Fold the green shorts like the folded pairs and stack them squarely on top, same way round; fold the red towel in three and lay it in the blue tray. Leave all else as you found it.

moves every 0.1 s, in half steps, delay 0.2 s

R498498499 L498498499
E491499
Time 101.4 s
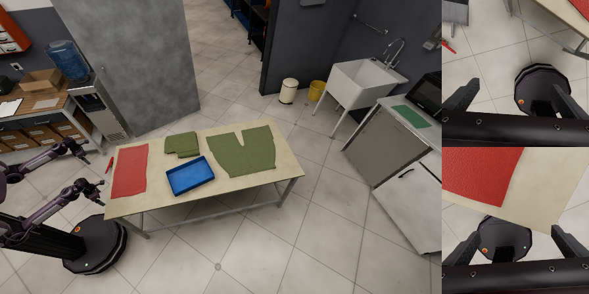C553 R280804371500600500561500421110e223749300 L216803456500600500561500421110e154749390

E468498
E436496
E404494
E378492
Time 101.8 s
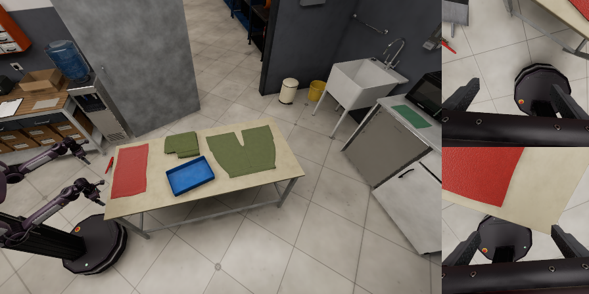C553 R280804371500600500561500421110e223749300 L216803456500600500561500421110e154749390

E363491
E361491
E373492
E397494
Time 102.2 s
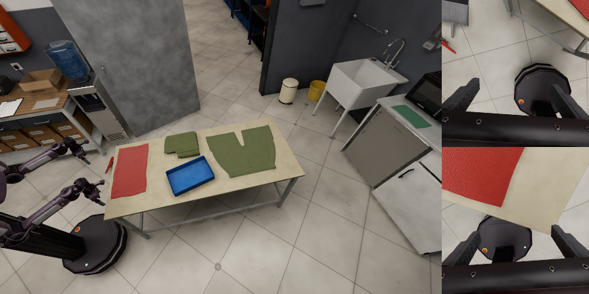C553 R280804371500600500561500421110e223749301 L216803456500600500561500421110e154749390

E430496
R499500498
hold
hold
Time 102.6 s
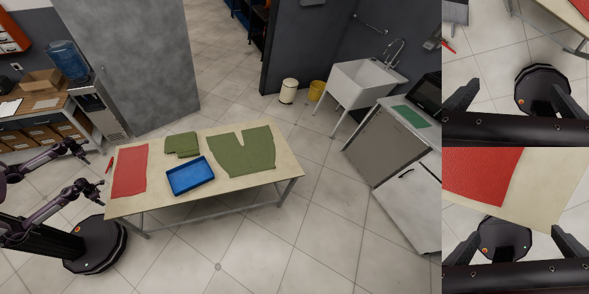C553 R280804371500600500561500421110e223749300 L216803456500600500561500421110e154749390

hold
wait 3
E508500
E529501
E560502
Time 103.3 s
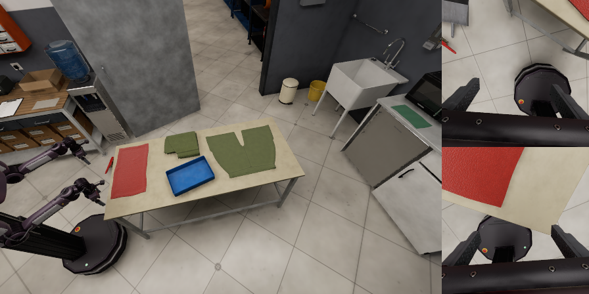C553 R280804371500600500561500421110e223749301 L216803456500600500561500421110e154749390

E593503
E619504
E634504
E637504
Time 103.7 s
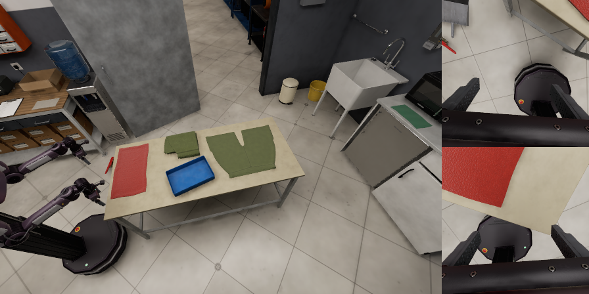C553 R280804371500600500561500421110e223749301 L216803456500600500561500421110e154749390

E626504
E603504
E570503
hold
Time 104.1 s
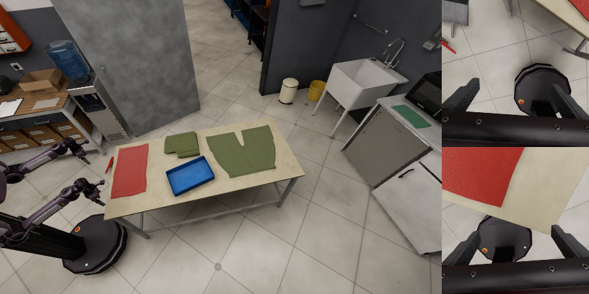C553 R280804371500600500561500421110e223749301 L216803456500600500561500421110e154749390

hold
hold
hold
hold
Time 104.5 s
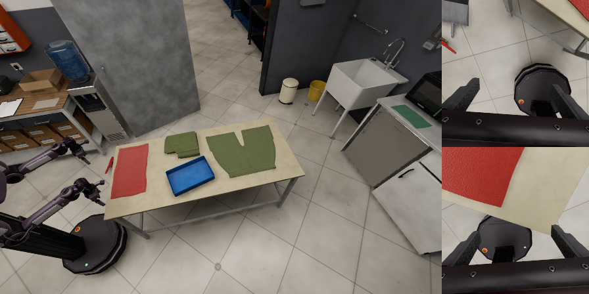C553 R280804371500600500561500421110e223749301 L216803456500600500561500421110e154749390

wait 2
B500500498
B500500493
B500500485
B500500477
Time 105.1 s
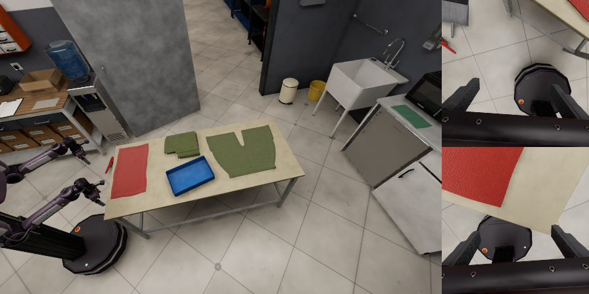C553 R280804370500600500560500420110e222749300 L217803456500600500560500420110e154749390

B500500470
B500500463
B500500456
B500500449
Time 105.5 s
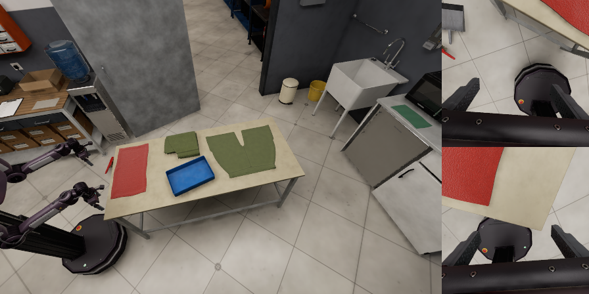C553 R283804361500600500553500415110e219749296 L228803452500600500553500415110e159749392

B500500443
B500500438
B500500434
B500500430
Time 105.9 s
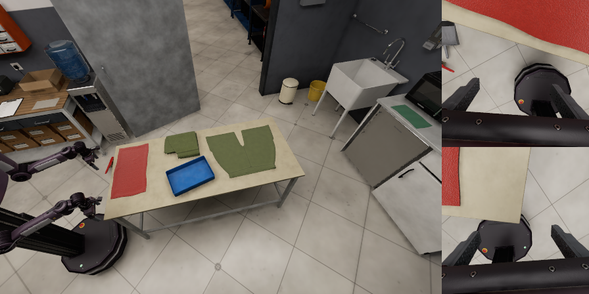C553 R286804341500600500537500407110e212749289 L247803441500600500537500407110e170749394

B500500426
B500500423
B500500421
B500500420
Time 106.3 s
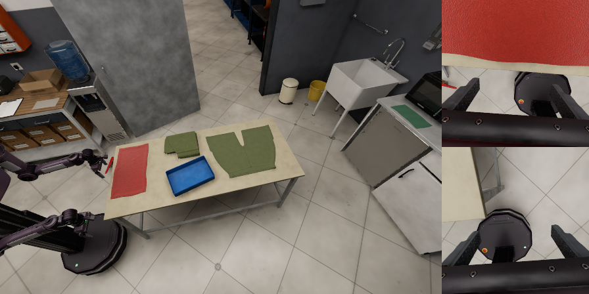C553 R285804320500600500518500402110e203749283 L267803424500600500518500402110e179749394

B500500419
B500500419
B500500420
B500500422
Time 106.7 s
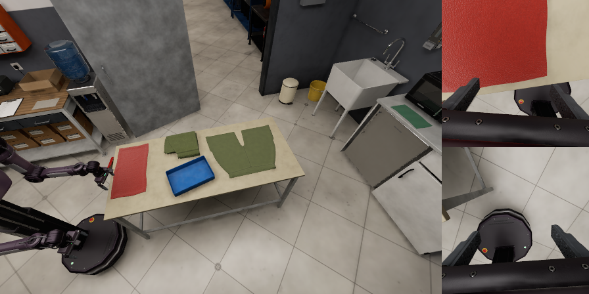C553 R277804293500600500493500400110e190749278 L286803399500600500493500400110e194749391

B500500424
B500500427
B500500431
B500500436
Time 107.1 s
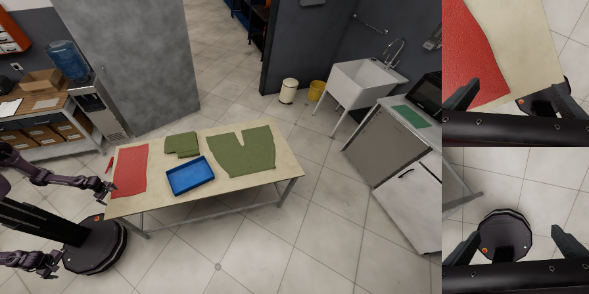C553 R262804267500600500467500406110e172749276 L299803367500600500467500406110e210749383

B500500441
B500500446
B500500453
B500500459
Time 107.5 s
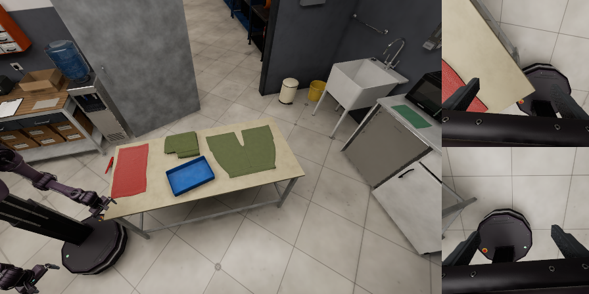C553 R250804253500600500451500413110e163749277 L302803345500600500451500413110e216749377

B500500466
B500500473
B500500481
B500500489
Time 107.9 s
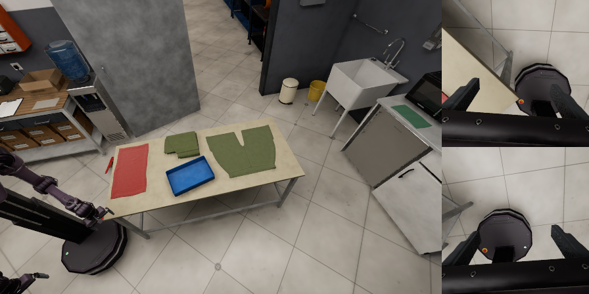C553 R238804244500600500441500420110e155749280 L303803329500600500441500420110e222749370

hold
hold
hold
B503498500
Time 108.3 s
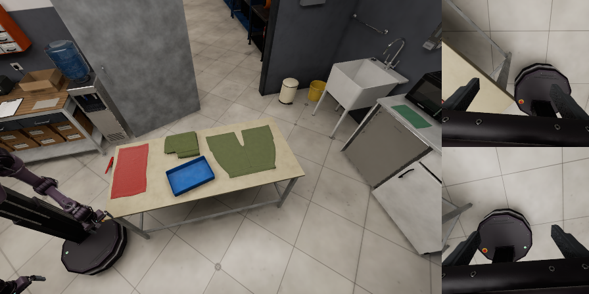C553 R237804243500600500439500421110e154749280 L303803326500600500439500421110e223749370

B511493499
B521485500
B530479500
B538473500
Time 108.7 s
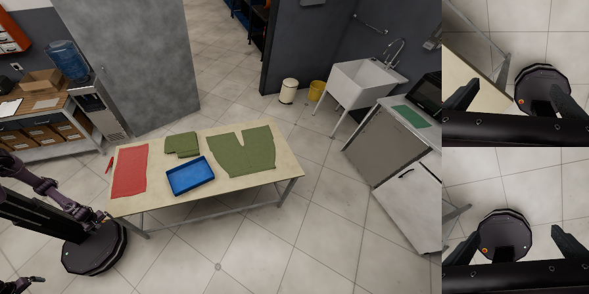C553 R238804239500600499439499421110e156749274 L304803322500600499439499421110e225749364

B544470500
B548467500
B548467499
B545469500
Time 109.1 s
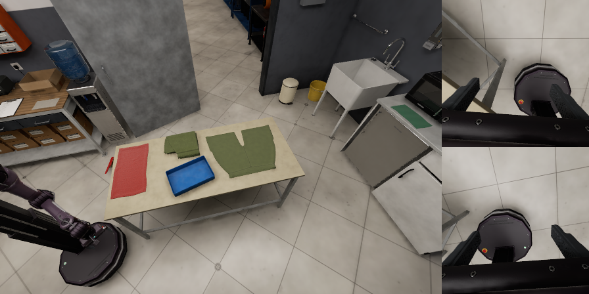C553 R246805215500600500439500421110e163749253 L311803299500600500439500421110e232749342

B541472500
B535476500
B527481500
B517488500
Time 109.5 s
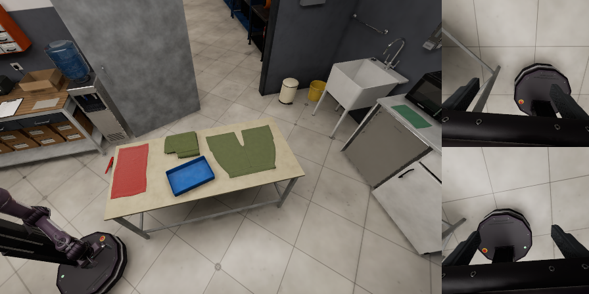C553 R252805194500600500439500421110e169749231 L318803277500600500439500421110e238749321

B508495500
B503499501
B505500504
B509500508
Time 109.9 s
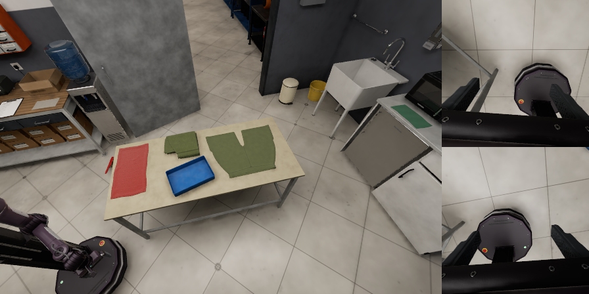C553 R254804188500600500439500421110e171749226 L320803272500600500439500421110e240749315

B514499511
B519498514
B524498517
B527498520
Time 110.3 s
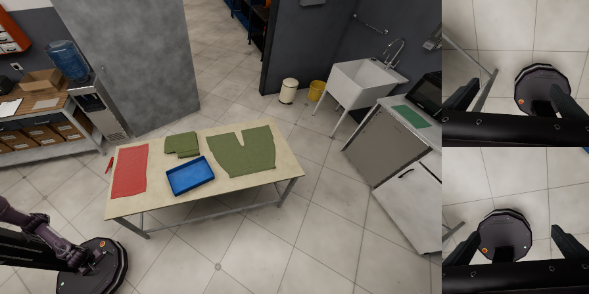C553 R260804188500600500441500419110e176749223 L324803273500600500441500419110e242749314

B530498523
B534499526
B537499528
B540498531
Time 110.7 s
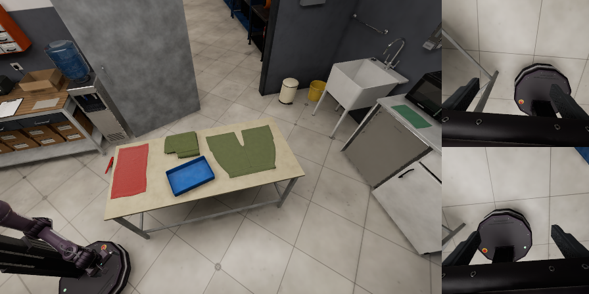C553 R278804183500600500447500415110e192749211 L335803273500600500447500415110e252749308

B543498533
B546498535
B548498536
B550498538
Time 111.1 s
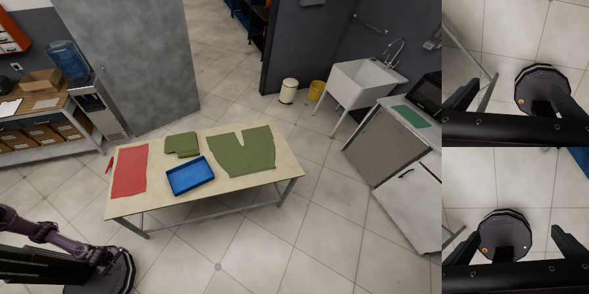C553 R299804181500600500455500411110e208749203 L348803275500600500455500411110e260749303

B552498539
B553498541
B555498542
B556497542
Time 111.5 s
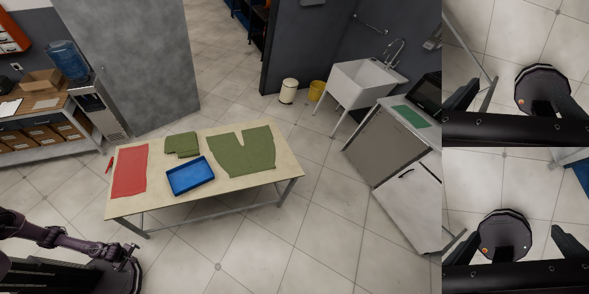C553 R332804180500600500468500405110e242749189 L368803280500600500468500405110e278749296

B556497542
B555498542
B555498542
B555498542
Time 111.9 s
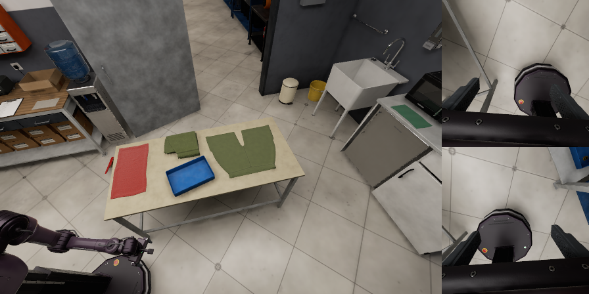C553 R360805183500600500479500402110e265749182 L384803287500600500479500402110e291749292

B555498542
B553498541
B552498539
B550498538
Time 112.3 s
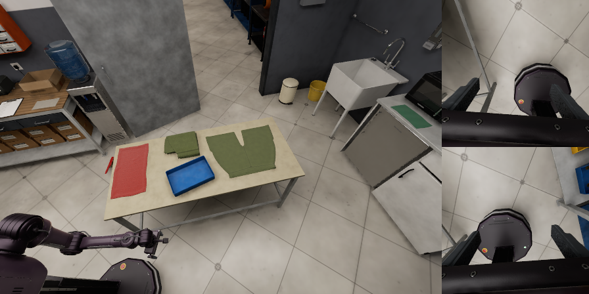C553 R394805192500600500493500400110e305749176 L403803298500600500493500400110e312749289

B548498537
B545498535
B543498532
B540498530
